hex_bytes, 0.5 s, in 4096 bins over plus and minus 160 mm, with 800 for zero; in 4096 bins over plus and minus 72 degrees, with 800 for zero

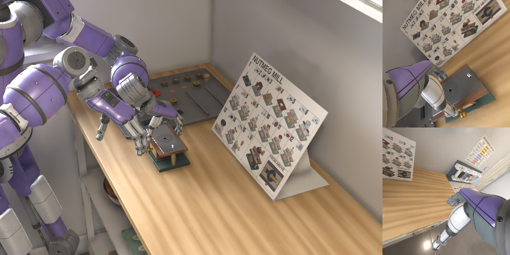R -170 805 1207, 0 100 0, 93 0 -36, 96, tips 15 -12 123, 21 106 124, 4 106 125, -13 107 122. L -89 1040 1597, -8 99 14, -89 0 -46, 84, tips 15 3 124, 23 -96 125, 6 -96 125, -10 -41 66. Base. Camera 1120, 0 54 84, 100 0 0

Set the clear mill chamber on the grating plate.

8008008008008008000008008008008008008008008008008008008005506D67697E983F71426E7FF7F28007FE8197FE800800800800800800800800800
